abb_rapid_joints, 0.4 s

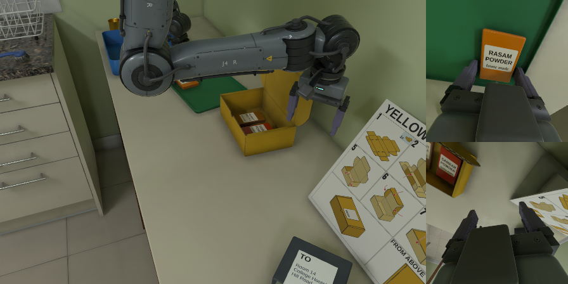R joints -16 -7 7 116 3 -99 -55, 335 -253 999, 1 9 -100, 69 -72 -6, 94. L joints -33 29 3 91 -39 -48 -33, 172 393 818, 0 0 -100, -98 -20 0, 84. Torso joints 671. Base. Camera -82 -796 1461, 23 74 -63, 95 -31 -1
T_ROB_R: MoveAbsJ [-15.9,-7.1,7.5,115.7,2.7,-99.5,-55.2], vmax, fine, tool0;
T_ROB_R: g_MoveTo 94.0;
T_ROB_L: MoveAbsJ [-33.2,28.6,2.7,90.9,-39.2,-48.0,-33.2], vmax, fine, tool0;
T_ROB_L: g_MoveTo 84.1;
Set_torso [671.2];
Set_base [0.0,0.0,0.0];

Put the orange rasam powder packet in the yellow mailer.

T_ROB_L: MoveAbsJ [-33.1,28.6,2.8,90.8,-39.4,-48.0,-33.2], vmax, fine, tool0;
T_ROB_L: g_MoveTo 66.1;
Set_base [0.0,-0.2,0.0];
